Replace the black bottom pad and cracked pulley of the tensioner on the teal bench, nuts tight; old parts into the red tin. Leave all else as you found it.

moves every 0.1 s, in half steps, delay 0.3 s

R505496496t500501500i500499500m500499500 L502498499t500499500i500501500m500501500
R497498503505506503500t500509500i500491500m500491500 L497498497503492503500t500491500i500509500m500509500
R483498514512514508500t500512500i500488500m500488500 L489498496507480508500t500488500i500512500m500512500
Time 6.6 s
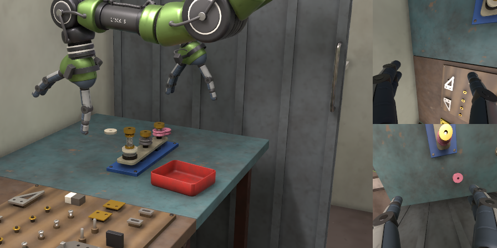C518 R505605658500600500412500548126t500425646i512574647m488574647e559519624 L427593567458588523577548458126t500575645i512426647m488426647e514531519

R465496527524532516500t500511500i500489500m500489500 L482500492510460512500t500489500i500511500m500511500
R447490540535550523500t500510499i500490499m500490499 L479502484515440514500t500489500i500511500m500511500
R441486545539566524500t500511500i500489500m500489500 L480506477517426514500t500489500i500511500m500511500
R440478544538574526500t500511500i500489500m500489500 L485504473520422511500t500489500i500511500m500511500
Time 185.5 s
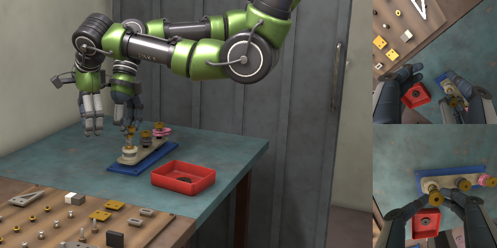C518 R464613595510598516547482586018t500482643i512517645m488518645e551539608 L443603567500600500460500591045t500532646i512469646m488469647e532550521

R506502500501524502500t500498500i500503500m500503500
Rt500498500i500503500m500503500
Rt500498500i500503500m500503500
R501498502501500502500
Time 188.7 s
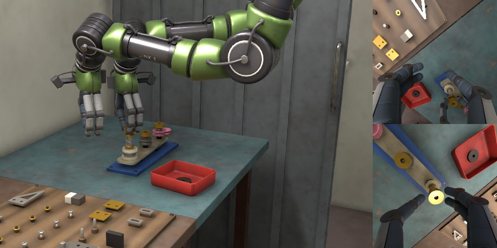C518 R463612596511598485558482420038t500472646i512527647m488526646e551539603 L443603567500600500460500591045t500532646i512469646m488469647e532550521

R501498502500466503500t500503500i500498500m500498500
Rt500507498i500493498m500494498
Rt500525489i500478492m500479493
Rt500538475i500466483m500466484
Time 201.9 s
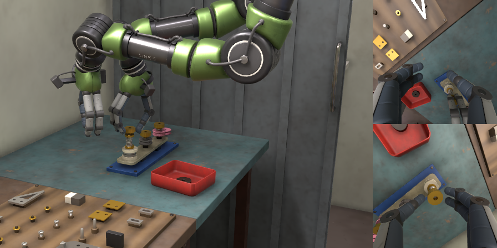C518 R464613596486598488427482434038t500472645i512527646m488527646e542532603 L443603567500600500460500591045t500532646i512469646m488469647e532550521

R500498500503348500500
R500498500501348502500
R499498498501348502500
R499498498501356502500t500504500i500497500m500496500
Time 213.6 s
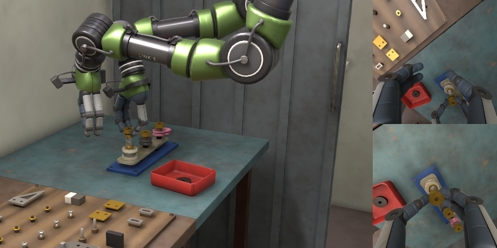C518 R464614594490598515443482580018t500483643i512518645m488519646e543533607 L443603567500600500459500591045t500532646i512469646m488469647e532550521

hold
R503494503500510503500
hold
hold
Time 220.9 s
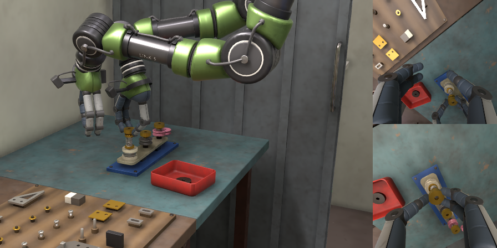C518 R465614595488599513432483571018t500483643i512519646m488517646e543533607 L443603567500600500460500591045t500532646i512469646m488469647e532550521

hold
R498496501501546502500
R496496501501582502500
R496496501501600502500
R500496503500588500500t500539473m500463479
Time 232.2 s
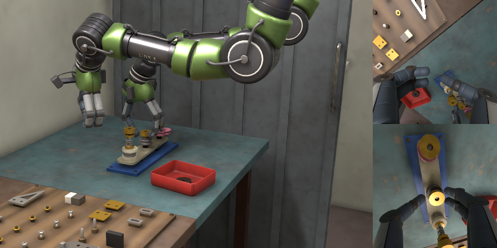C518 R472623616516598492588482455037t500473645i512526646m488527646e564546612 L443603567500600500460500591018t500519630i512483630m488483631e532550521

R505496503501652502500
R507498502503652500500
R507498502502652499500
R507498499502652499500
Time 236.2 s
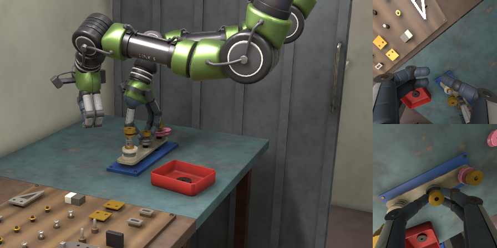C518 R473623615511598515559482578019t500482644i512518646m488519646e563546615 L443603567500600500460500591018t500519630i512483630m488483631e532550521

R508494503499348498500
R507494505499348498500
R507494505500348497500
R505494506502346499500
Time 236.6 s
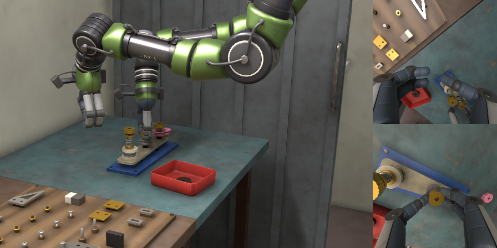C518 R473623615495598518476482595018t500483643i512518646m488519646e556542615 L443603567500600500460500591018t500519630i512483630m488483631e532550521

R504494507502346499500
R501494507502346499500
R501494507502348499500
R500494506502348499500
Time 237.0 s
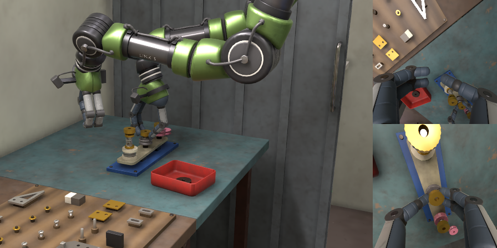C518 R474623616483598507410482541018t500483643i512518646m488518646e551539615 L443603567500600500460500591018t500519630i512483630m488483631e532550521

R497494505503346500500
R497494505503346500500
R495494504501346502500
R494494502501346502500
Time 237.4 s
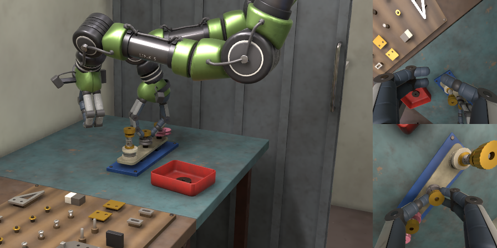C518 R474622616484598491412482456018t500483643i512518646m488518646e550538613 L443603567500600500460500591018t500519630i512483630m488483631e532550521

R496494501501346502500t500539474m500464480
R496494498501346502500
R496494498501346502500
R496494495501346502500
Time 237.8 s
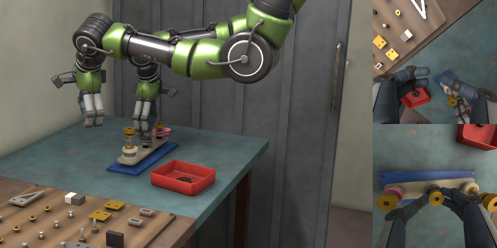C518 R473622617497598482480482404018t500483643i512518646m488518646e555541611 L443603567500600500460500591018t500519630i512483630m488483631e532550521

R498494494500352503500t500531483i500472487m500472487
R499494496501386504500t500511496i500490497m500490497
R500494497501428504500t500499500i500501500m500501500
R502496499500464503500t500498500i500502500m500502500
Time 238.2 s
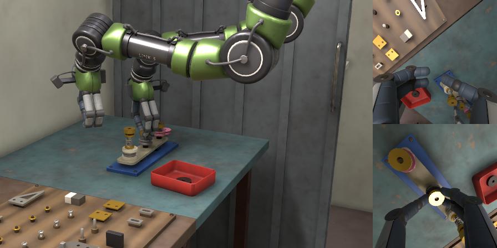C518 R473622617513598486562481424018t500483643i512518646m488518646e561545611 L443603567500600500460500591018t500519630i512483630m488483631e532550521

Rt500498500i500503500m500503500
R500498500t500497500i500503500m500504500
Rt500494501i500506500m500505500
Rt500494501
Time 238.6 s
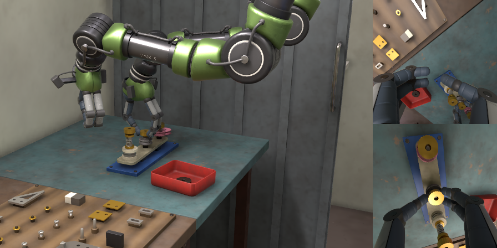C518 R472622616516599493589483457024t500479644i512520647m488521646e564547612 L443603567500600500460500591018t500519630i512483630m488483631e532550521

Rm500503500
hold
hold
R504500499
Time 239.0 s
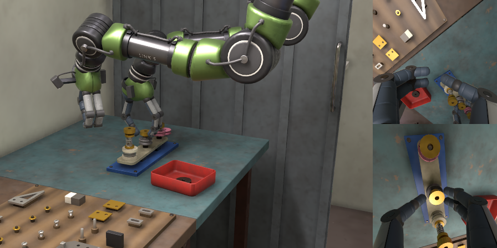C518 R472622616516598493589483458035t500474645i512526647m488525646e564547612 L443603567500600500460500591018t500519630i512483630m488483631e532550521

hold
Rt500499500
R503500500
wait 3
R504498502500550500500
R505498503500600500500
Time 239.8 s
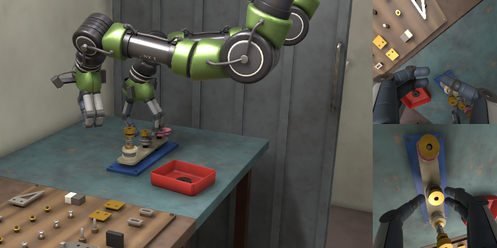C518 R472622616516598493589483458038t500472645i512527647m488526646e564547612 L443603567500600500460500591018t500519630i512483630m488483631e532550521

R504498505500636500500
R504498505501648502500
R505498503501652502500
R505498503503652500500
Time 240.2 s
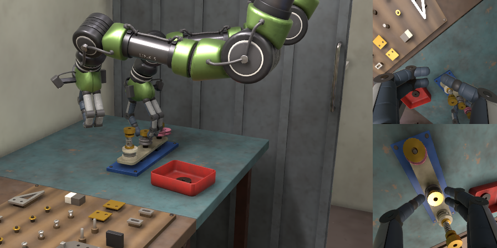C518 R473622616513598487570482431038t500472645i512527647m488526646e563546612 L443603567500600500460500591018t500519630i512483630m488483631e532550521

R507498502502652499500
R507498499502652499500
R507496499500652500500
R506496498500650500500
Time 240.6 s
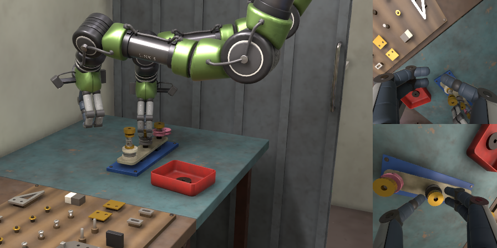C518 R473622616498598482490482402038t500472645i512527647m488527646e558543611 L443603567500600500460500591018t500519630i512483630m488483631e532550521

R506498498499650498500
R505498496499650498500
R505498496499652498500
R503498497500652497500
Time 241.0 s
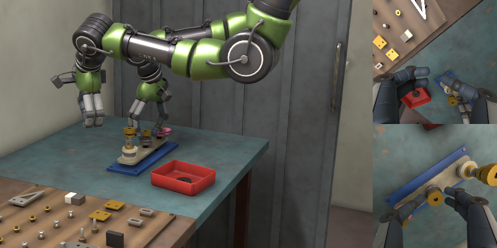C518 R473622616484598490417482447038t500472645i512527647m488527646e552539612 L443603567500600500460500591018t500519630i512483630m488483631e532550521

R502496496499652498500
R502498496499652498500
R500498497500652500500
R500498497500652500500
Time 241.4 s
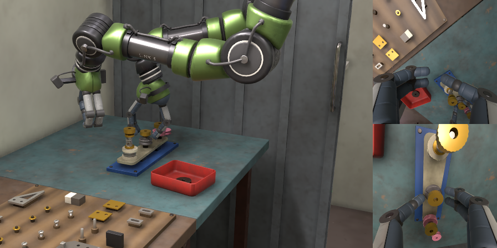C518 R473622616483598506407482531038t500472645i512527647m488527646e549538614 L443603567500600500460500591018t500519630i512483630m488483631e532550521

R500498497498652501500
R499498498498652501500
R498498501498652501500
R498498501498650501500
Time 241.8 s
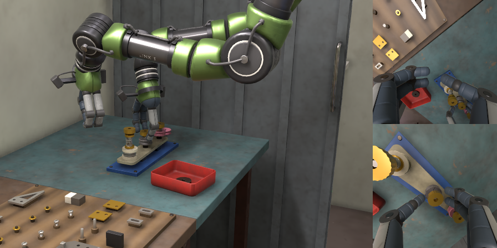C518 R473622615494598518466481592038t500472645i512527647m488527646e553540615 L443603567500600500460500591018t500519630i512483630m488483631e532550521

R498498501498650501500
R498498501500644503500t500503500i500496500m500496500
R500498500500612503500t500511500i500489500m500489500
R499498498500572503500t500506500i500496500m500496500
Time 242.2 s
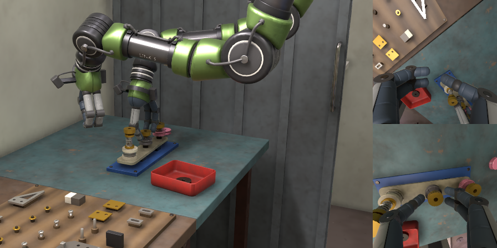C518 R473622616510598516551481584038t500472645i512527647m488527646e560544615 L443603567500600500460500591018t500519630i512483630m488483631e532550521

R502498499498534501500t500512496i500490497m500491497
Rt500525487i500479491m500479491
Rt500537476i500467483m500466483
Rt500538474i500466482m500465482
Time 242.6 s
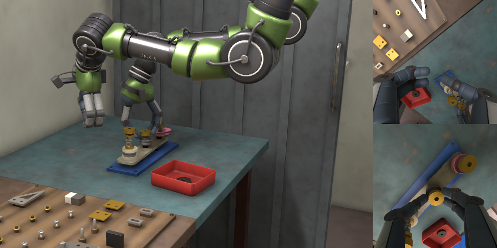C518 R472622616516598507590482539025t500479645i512521647m488522647e564546614 L443603567500600500460500591018t500519630i512483630m488483631e532550521

R503496500501500502500t500538475i500465481m500464481
hold
Rt500537476
R503496500500474500500
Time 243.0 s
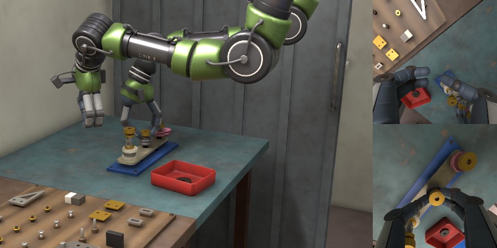C518 R472622616516598506591482537019t500483642i512519646m488519646e564547614 L443603567500600500460500591018t500519630i512483630m488483631e532550521

R504496499500426500500
R506496498500382500500
R507496496500358500500
R509496498500350500500
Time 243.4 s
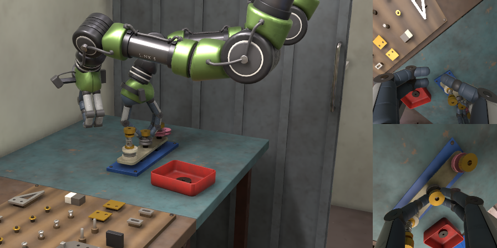C518 R472622615516598508588483543019t500483642i512518646m488519646e564547614 L443603567500600500460500591018t500519630i512483630m488483631e532550521

R507496499499348498500
R508496501499346498500
R507496502499346498500
R507496505499346498500
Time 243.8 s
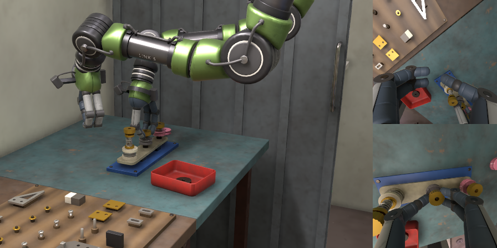C518 R473622615505598518530481594019t500483642i512518646m488519646e561545615 L443603567500600500460500591018t500519630i512483630m488483631e532550521

R507496505499348498500
R505496506499348498500
R502496506500348497500
R502496506502346499500
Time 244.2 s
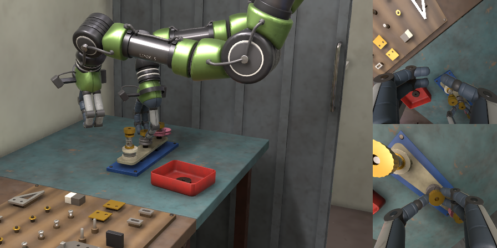C518 R474622615489598515445482582019t500483642i512518646m488519646e554541615 L443603567500600500460500591018t500519630i512483630m488483631e532550521

R501496507502346499500
R500496506502346499500
R497496505502348499500
R497496505503348500500
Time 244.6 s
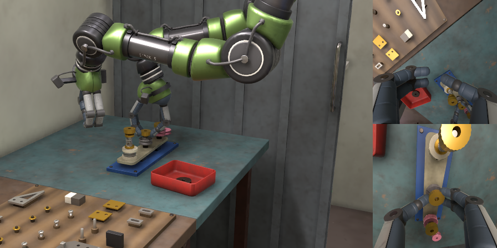C518 R474622616482598501402482509018t500483642i512518646m488519646e550538614 L443603567500600500460500591018t500519630i512483630m488483631e532550521

R495496504503346500500
R496496501503346500500
R496496501501346502500
R496496498501346502500
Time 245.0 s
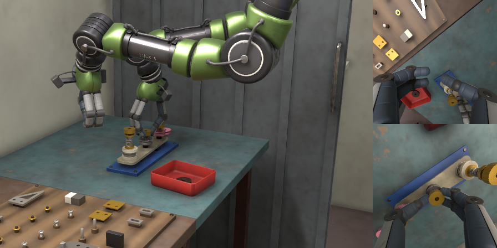C518 R474622617488598486432482429018t500483642i512518646m488518645e551539612 L443603567500600500460500591018t500519630i512483630m488483631e531550521

R496496498501346502500t500537477i500464480
R496496495503346503500
R498496494500348503500
R499496496500368503500t500520490i500481492m500481492
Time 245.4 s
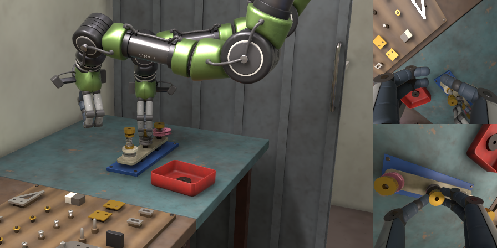C518 R473622617503598482513481403018t500483642i512518646m488518646e557543611 L443603567500600500460500591018t500519630i512483630m488483631e532550521

R500496497500408503500t500501500i500500501m500500501
R500496497501448504500t500499500i500501500m500501500
R502498499500476503500t500498500i500502500m500502500
Rt500498499i500503499m500503499
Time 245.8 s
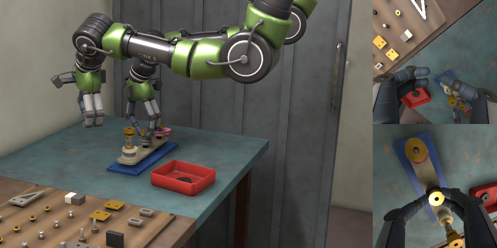C518 R472622616516598491584482449021t500482643i512519646m488519646e564546612 L443603567500600500460500591018t500519630i512483630m488483631e532550521

Rt500497500m500503500
R501500502500500500500i500503500m500503500
Ri500503500m500503500
R503498500500508500500t500497501i500503500m500503500
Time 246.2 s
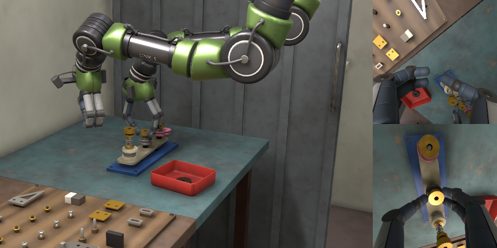C518 R472622616516599493589483458027t500478643i512522646m488522646e564547612 L443603567500600500460500591018t500519630i512483630m488483631e532550521

R504498502500550500500t500496502
R505498503500598500500t500496502i500502501m500502501
R505498503500634500500
R505498503500648500500
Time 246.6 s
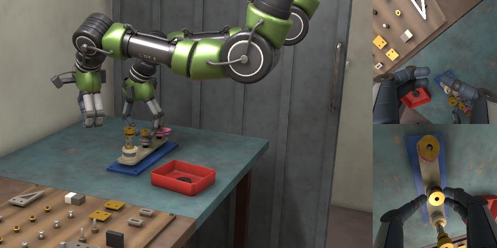C518 R472622616515598492588483455032t500476644i512525646m488525646e564547612 L443603567500600500460500591018t500519630i512483630m488483631e532550521

R505498503503652500500t500499500
R505498503503652500500
R507498502503652500500
R507498499500652500500
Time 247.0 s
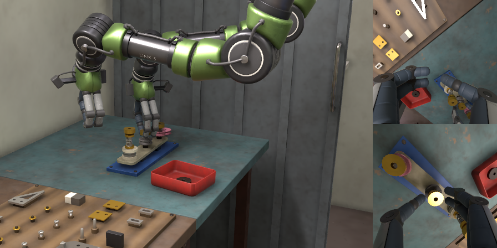C518 R473622616506598483533482408037t500473645i512527647m488527647e561545611 L443603567500600500460500591018t500519630i512483630m488483631e532550521

R507496499500650500500
R506496498502650499500
R506498498500650497500
R505498496499652498500
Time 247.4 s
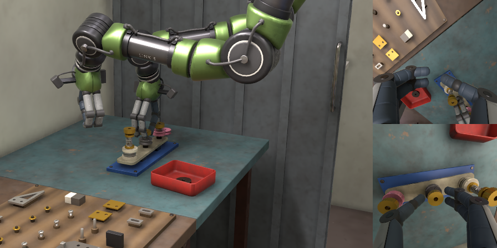C518 R473622616490598485448482416038t500472645i512527647m488527647e554541611 L443603567500600500460500591018t500519630i512483630m488483631e532550521

R505498496500652500500
R505496496500652500500
R503496497500652500500
R502498496499652498500
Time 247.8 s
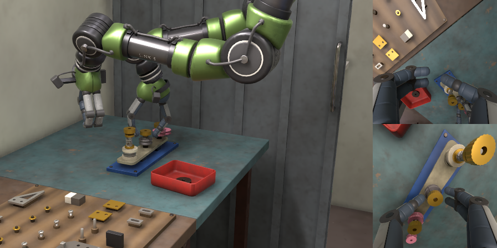C518 R473622616482598498402482488038t500472645i512527647m488527647e549538613 L443603567500600500460500591018t500519630i512483630m488483631e532550521

R500498497497652500500
R500498497497652500500
R500498497498652501500
R499498498498652501500
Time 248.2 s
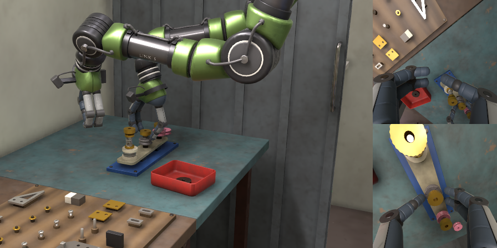C518 R473622615487598513430482569038t500472645i512527647m488527647e551539615 L443603567500600500460500591018t500519630i512483630m488483631e532550521

R497498500498650501500
R498498501498650501500
R500498503498650501500
R498498501498646501500t500503501i500495500m500495500
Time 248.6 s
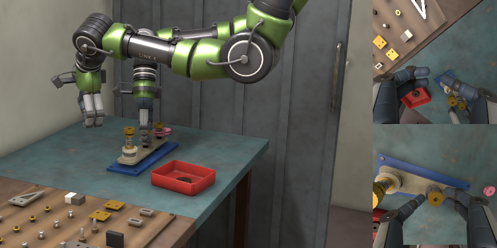C518 R473622615504598518521482596038t500472645i512527647m488527647e558543615 L443603567500600500460500591018t500519630i512483630m488483631e532550521

R500500500500612503500t500511501i500489500m500489500
R499498498500572503500t500512496i500490497m500490497
Rt500503500i500497500m500497500
R502498499500514500500t500508497i500494498m500492498
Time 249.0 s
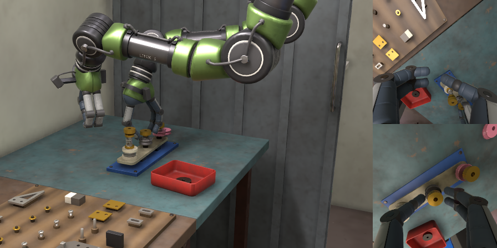C518 R472622616516598509585482549030t500476646i512523647m488523647e563546614 L443603567500600500460500591018t500519630i512483630m488483631e532550521

R502498499500504500500t500526489i500480493m500478492
R502498499t500534482i500472488m500471487
hold
Rt500534479i500471485m500468484
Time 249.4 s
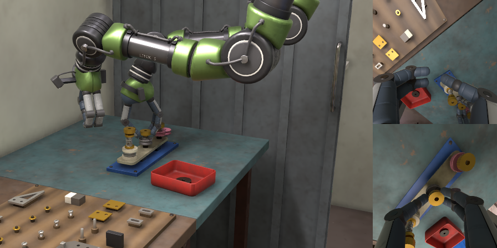C518 R472622616516598506592482536022t500480645i512519646m488520647e564547614 L443603567500600500460500591018t500519630i512483630m488483631e532550521

R504496499500472500500t500539474i500466482m500463480
R506496498500426500500t500540472i500465481m500461479
R507496496500382500500
R509496495500358500500
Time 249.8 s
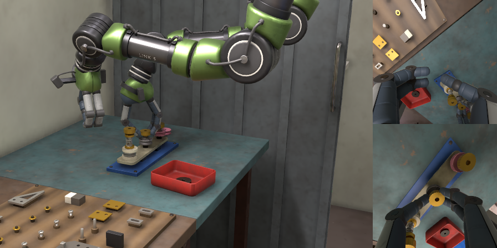C518 R472622616516598507591483536019t500483644i512517646m488520647e564547614 L443603567500600500460500591018t500519630i512483630m488483631e532550521

R510496497500348500500
R511496498499346498500
R510496499499346498500
R510496502499346498500
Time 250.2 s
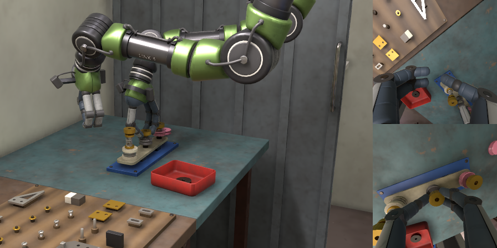C518 R472622615509598516551482584018t500483644i512517646m488519647e562545615 L443603567500600500459500591018t500519630i512483630m488483631e532550521

R510496505499346498500
R508496506499346498500
R507496508500346497500
R505496509500346497500
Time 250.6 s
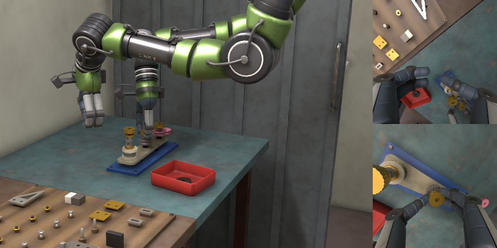C518 R473622615493598517466481592018t500483644i512517646m488519647e556542615 L443603567500600500460500591018t500519630i512483630m488483631e532550521

R503496510500346497500
R501496510502348499500
R501496510502348499500
R498496510503346500500
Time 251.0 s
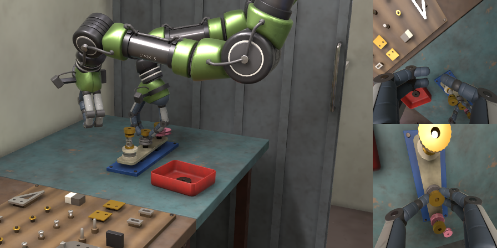C518 R474622615483598505406482530018t500483644i512517646m488519647e550538614 L443603567500600500460500591018t500519630i512483630m488483631e532550521

R497496508502346499500
R495496507503346500500
R494496505503346500500t500539474m500462478
R493496504501346502500
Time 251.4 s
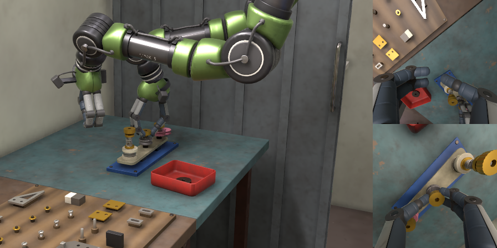C518 R474622616485598490418482446018t500483644i512517646m488519647e550539612 L443603567500600500460500591018t500519630i512483630m488483631e531550521

R493496501501346502500
R492496499501346502500
R493496498501346502500
R493496495501346502500
